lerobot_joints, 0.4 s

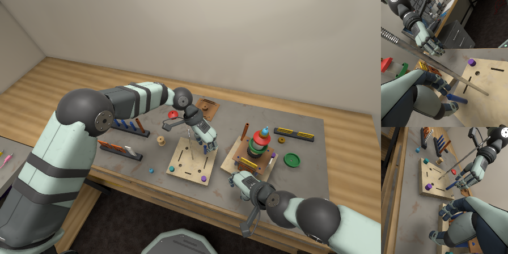R joints 130 56 45 139 35 13 -61, 390 -144 92, 0 0 -100, 71 71 0, 32, tips 13 17 105, 20 62 105, 5 62 105, -8 34 55. L joints 120 -7 4 71 -53 -43 -63, 506 -1 99, 0 0 -100, 34 94 0, 24, tips 12 -21 104, 20 -58 105, 5 -58 105, -8 -34 55. Torso joints 679. Base. Camera 219 -87 675, 50 23 -83, 32 -94 -7
{"right_j1.pos": 130.0, "right_j2.pos": 55.5, "right_j3.pos": 44.8, "right_j4.pos": 138.9, "right_j5.pos": 35.3, "right_j6.pos": 12.9, "right_j7.pos": -60.9, "right_grip.pos": 40, "right_thumb_x.pos": 12.9, "right_thumb_y.pos": 17.1, "right_thumb_z.pos": 104.8, "right_index_x.pos": 20.1, "right_index_y.pos": 61.7, "right_index_z.pos": 105.1, "right_middle_x.pos": 5.2, "right_middle_y.pos": 61.6, "right_middle_z.pos": 105.0, "right_ring_x.pos": -8.3, "right_ring_y.pos": 33.6, "right_ring_z.pos": 55.3, "left_j1.pos": 119.6, "left_j2.pos": -6.7, "left_j3.pos": 4.4, "left_j4.pos": 70.8, "left_j5.pos": -52.7, "left_j6.pos": -42.8, "left_j7.pos": -62.8, "left_grip.pos": 30, "left_thumb_x.pos": 12.3, "left_thumb_y.pos": -20.8, "left_thumb_z.pos": 104.3, "left_index_x.pos": 19.6, "left_index_y.pos": -57.9, "left_index_z.pos": 105.4, "left_middle_x.pos": 4.8, "left_middle_y.pos": -57.8, "left_middle_z.pos": 105.2, "left_ring_x.pos": -8.3, "left_ring_y.pos": -33.7, "left_ring_z.pos": 55.4, "t1.pos": 678.8, "forward.pos": 0.0, "left.pos": 0.0, "turn_left.pos": 0.0}

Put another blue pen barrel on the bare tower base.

{"right_j1.pos": 129.9, "right_j2.pos": 55.4, "right_j3.pos": 44.9, "right_j4.pos": 138.8, "right_j5.pos": 35.3, "right_j6.pos": 12.9, "right_j7.pos": -60.8, "right_grip.pos": 40, "right_thumb_x.pos": 13.0, "right_thumb_y.pos": 17.1, "right_thumb_z.pos": 104.8, "right_index_x.pos": 20.1, "right_index_y.pos": 61.1, "right_index_z.pos": 105.0, "right_middle_x.pos": 5.2, "right_middle_y.pos": 61.7, "right_middle_z.pos": 105.0, "right_ring_x.pos": -8.3, "right_ring_y.pos": 33.6, "right_ring_z.pos": 55.4, "left_j1.pos": 124.3, "left_j2.pos": -1.8, "left_j3.pos": 5.5, "left_j4.pos": 70.1, "left_j5.pos": -53.2, "left_j6.pos": -47.3, "left_j7.pos": -57.4, "left_grip.pos": 32, "left_thumb_x.pos": 12.3, "left_thumb_y.pos": -19.8, "left_thumb_z.pos": 104.3, "left_index_x.pos": 19.6, "left_index_y.pos": -58.0, "left_index_z.pos": 105.4, "left_middle_x.pos": 4.8, "left_middle_y.pos": -58.8, "left_middle_z.pos": 105.3, "left_ring_x.pos": -8.3, "left_ring_y.pos": -33.7, "left_ring_z.pos": 55.1, "t1.pos": 678.7, "forward.pos": 0.0, "left.pos": 0.0, "turn_left.pos": 0.0}
